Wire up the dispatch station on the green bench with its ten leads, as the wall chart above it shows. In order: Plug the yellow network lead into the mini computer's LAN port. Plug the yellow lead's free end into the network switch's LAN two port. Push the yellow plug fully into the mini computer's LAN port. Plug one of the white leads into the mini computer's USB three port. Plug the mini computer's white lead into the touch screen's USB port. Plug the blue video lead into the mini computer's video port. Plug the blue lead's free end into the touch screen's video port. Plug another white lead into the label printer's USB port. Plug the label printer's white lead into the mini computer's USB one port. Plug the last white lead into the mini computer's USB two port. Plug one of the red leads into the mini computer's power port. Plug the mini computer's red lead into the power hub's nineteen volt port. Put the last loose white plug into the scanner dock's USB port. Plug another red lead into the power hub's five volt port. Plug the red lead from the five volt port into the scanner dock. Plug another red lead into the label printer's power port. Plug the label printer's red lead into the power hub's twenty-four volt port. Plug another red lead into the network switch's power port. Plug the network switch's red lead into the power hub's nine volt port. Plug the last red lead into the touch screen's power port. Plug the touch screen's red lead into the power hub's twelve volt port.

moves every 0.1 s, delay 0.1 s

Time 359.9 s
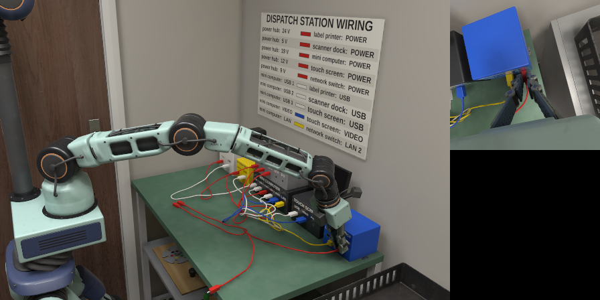C520 R587666503534591523548504412011e479580496

R499500500
R498500499
hold
R499500500
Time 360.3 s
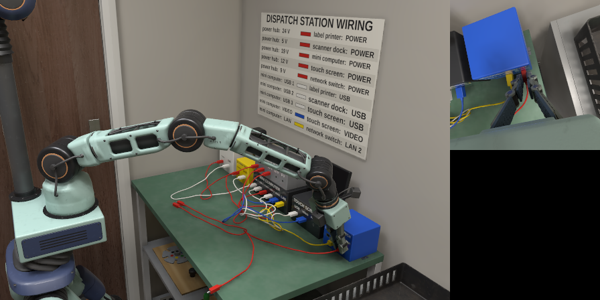C520 R586666503535591523548504412011e478577495

hold
hold
R500500500
R500500501500499500514
R500500501500499500506
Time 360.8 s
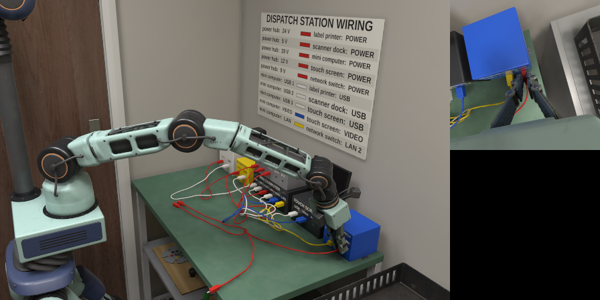C520 R587666503535591523548504412011e478577495

hold
hold
hold
hold
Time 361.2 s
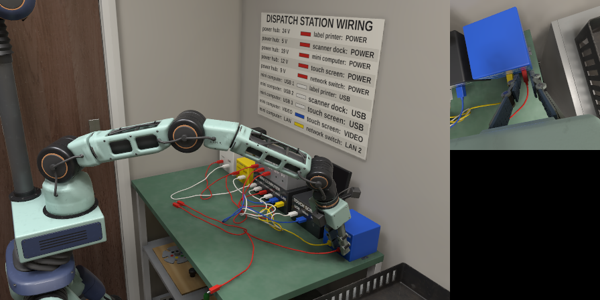C520 R586666503535591524549504413024e478578495

hold
hold
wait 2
R494491496
R487481493500502500504
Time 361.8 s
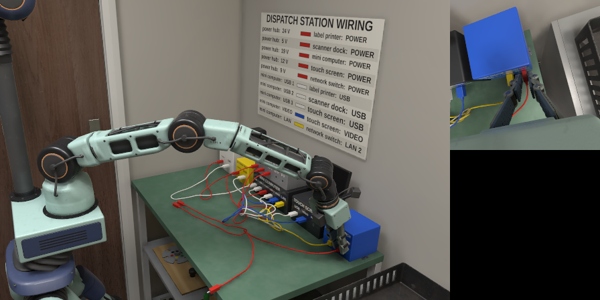C520 R586666503535591524549504413017e478578495

R478473489500510500500
R469472487500518500500
R464475487499524500500
R464481489499528501500
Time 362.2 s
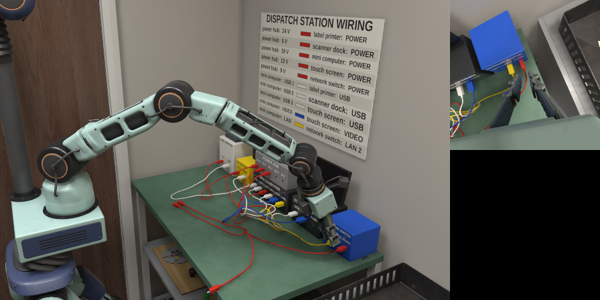C520 R576655498540590517531504405021e470558496

R466487490499531501500
R468490490499532501500
R469492491499533501500
R471493492499533501500
